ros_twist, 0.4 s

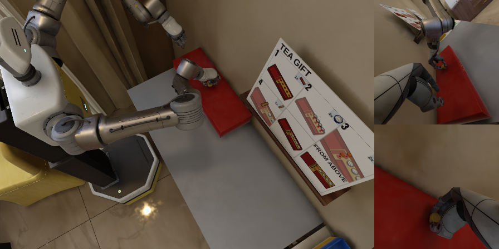R 713 -94 108, 4 -2 -100, 98 -18 4, 20, tips 16 33 133, 27 68 135, 7 70 135, -11 46 60. L 670 135 204, 25 -9 -96, -24 96 -15, 7, tips 16 -34 134, 17 -67 136, 7 -47 80, -11 -43 71. Base. Camera 334 -673 1169, 14 37 -92, 87 -48 -6

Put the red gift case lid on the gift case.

right_twist: {linear: {x: 0.000, y: 0.001, z: -0.009}, angular: {x: 0.00, y: 0.00, z: 0.00}}
right_gripper: {position: 0.005}
right_thumb: {thumb_x: 0.000, thumb_y: -0.001, thumb_z: 0.003}
right_index: {index_x: 0.000, index_y: 0.000, index_z: 0.000}
right_middle: {middle_x: 0.000, middle_y: 0.000, middle_z: 0.000}
right_ring: {ring_x: 0.000, ring_y: 0.000, ring_z: 0.000}
left_twist: {linear: {x: 0.000, y: 0.000, z: 0.000}, angular: {x: 0.00, y: 0.00, z: 0.00}}
left_gripper: {position: 0.007}
left_thumb: {thumb_x: 0.000, thumb_y: 0.000, thumb_z: 0.000}
left_index: {index_x: 0.000, index_y: 0.000, index_z: 0.000}
left_middle: {middle_x: 0.000, middle_y: 0.000, middle_z: 0.000}
left_ring: {ring_x: 0.000, ring_y: 0.000, ring_z: 0.000}
cmd_vel: {linear: {x: 0.000, y: 0.000}, angular: {z: 0.000}}
